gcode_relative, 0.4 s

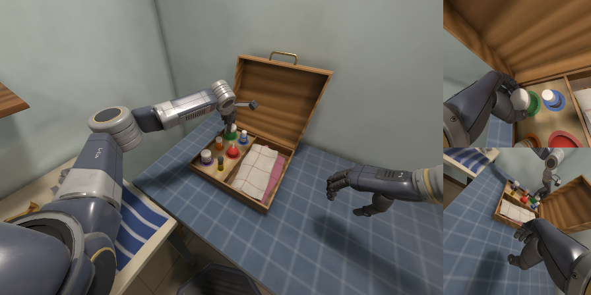R 337 -247 163, -1 0 -100, 57 82 0, 41, tips 15 19 124, 21 75 125, 4 75 125, -13 75 122, -27 78 109. L 670 87 88, 0 0 -100, -100 1 0, 47, tips 15 -12 125, 21 -75 125, 4 -73 126, -12 -68 122, -28 -82 109. Base. Head 11 46. Camera 113 15 533, 68 14 -72, 20 -98 0

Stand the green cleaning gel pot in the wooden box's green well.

T1 G91 G1 X0.0 Y0.0 Z0.0 A0.0 B0.0 C0.0 S41.3
T2 G91 G1 X-0.1 Y0.1 Z-9.2 A0.0 B0.0 C0.0 S31.9
